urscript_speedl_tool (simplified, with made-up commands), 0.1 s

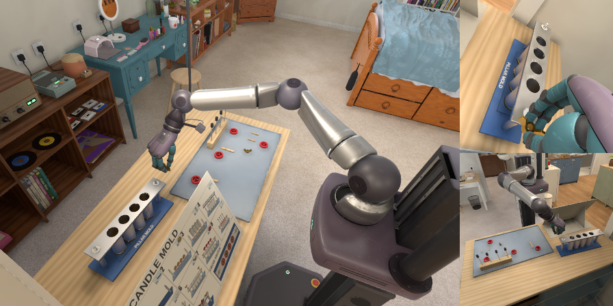R -169 707 641, 0 100 0, -60 0 -80, 6, tips 15 34 124, 23 58 125, 6 53 124, -10 43 56, -22 42 51. Base. Camera 891, 5 70 72, 100 -8 0

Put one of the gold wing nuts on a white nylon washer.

speedl(in_tool([-0.051, 0.107, 0.061, 0.03, 0.06, -0.45]), a=5)
rq_move(255)
set_thumb([0.000, 0.000, 0.000])
set_index([0.000, 0.000, 0.000])
set_middle([0.000, 0.000, 0.000])
set_ring([0.000, 0.000, 0.000])
set_little([0.000, 0.000, 0.000])
set_base([0.000, 0.000, 0.00])
